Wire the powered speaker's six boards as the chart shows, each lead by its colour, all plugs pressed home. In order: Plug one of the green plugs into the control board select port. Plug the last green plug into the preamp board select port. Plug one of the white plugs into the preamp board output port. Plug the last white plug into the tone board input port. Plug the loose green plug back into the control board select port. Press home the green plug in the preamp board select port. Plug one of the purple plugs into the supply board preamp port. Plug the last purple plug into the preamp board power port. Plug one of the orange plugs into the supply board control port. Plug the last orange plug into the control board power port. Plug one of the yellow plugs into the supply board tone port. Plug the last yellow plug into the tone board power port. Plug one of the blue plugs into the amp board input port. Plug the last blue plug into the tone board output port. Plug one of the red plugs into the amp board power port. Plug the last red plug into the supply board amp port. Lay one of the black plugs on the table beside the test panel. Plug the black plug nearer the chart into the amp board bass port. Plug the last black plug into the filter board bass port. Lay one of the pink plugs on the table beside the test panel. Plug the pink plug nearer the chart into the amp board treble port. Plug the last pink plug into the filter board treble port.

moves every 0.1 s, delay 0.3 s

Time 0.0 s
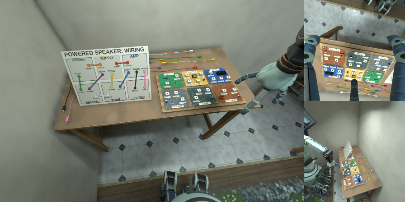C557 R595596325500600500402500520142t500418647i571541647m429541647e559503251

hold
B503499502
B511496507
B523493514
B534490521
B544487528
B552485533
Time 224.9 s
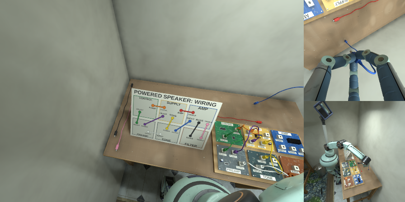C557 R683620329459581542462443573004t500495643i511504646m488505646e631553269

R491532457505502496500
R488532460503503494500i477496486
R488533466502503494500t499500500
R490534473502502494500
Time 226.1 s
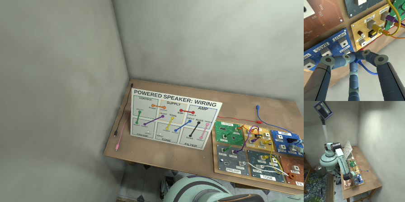C557 R678661295466576555461435566004t500494644i511504645m488505645e637554253

hold
hold
R501503500500502500500
R502506499500502501500
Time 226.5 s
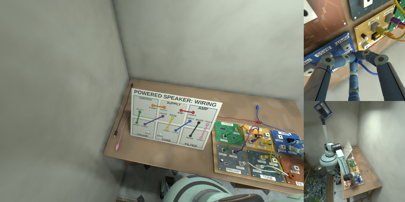C557 R678663295467577555461436566004t500494644i511504645m489505645e637555253

R502507499
R501506500
R500506500
R500505500
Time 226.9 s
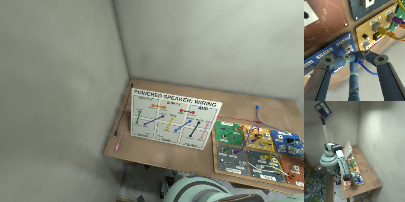C557 R679665294467576556462435566004t500494644i511504645m489505645e638556252

R500504500m523496486
R500504500
hold
hold
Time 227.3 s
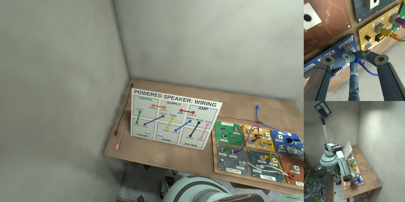C557 R679667294467576556462435566005t500493644i512504645m489505645e639558253

Rm523496487
hold
Rt500502499i472494482m528493481
Rt500506497i468491477m532490476
R500502500i467491476
R500504500i469492479m530492479
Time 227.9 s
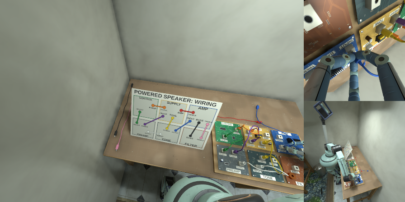C557 R679668294467576556462435566004t500494644i512504645m489505645e639558253

R500505501
R500506501499501500500
R500507501t500503499i469492479
R500508501
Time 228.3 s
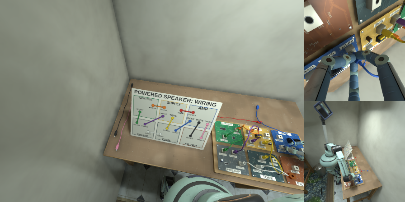C557 R679668294467576556462435566003t500495643i511504645m489505645e639559253

R500509502i468492478
Rm531491478
Rt500502499
Ri468492478
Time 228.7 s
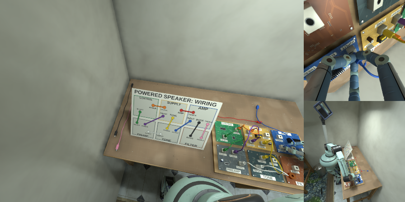C557 R679669294467576556463435567003t500496643i511505645m489506645e639559253

hold
Rt500501500i476490485m524493485
R500503501i490498496m509497496
R500501501t500499500i501500500m499500500
R500500500t500497500i502502500m498502500
R501498499t500494500i503502500m496502500
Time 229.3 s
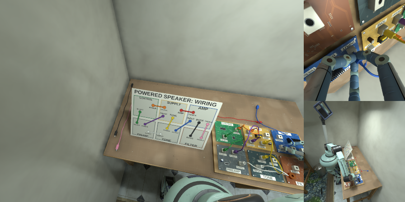C557 R679669294467576556463435567004t500495644i512505645m489506645e639559253

R502492497t500487502i506505500m493505500
R504484494t500488503i507506501m493504501
R505476493499504502500t500491502i503503501m497502501
R505469494497508504500t500495501i500501501
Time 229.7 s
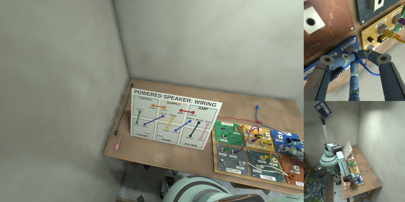C557 R679668294467577555463436567015t500489644i516508646m485508645e639558252

R503462499495513507500
R501458504493519510500
R499456510491524513500
R497455515491528515500
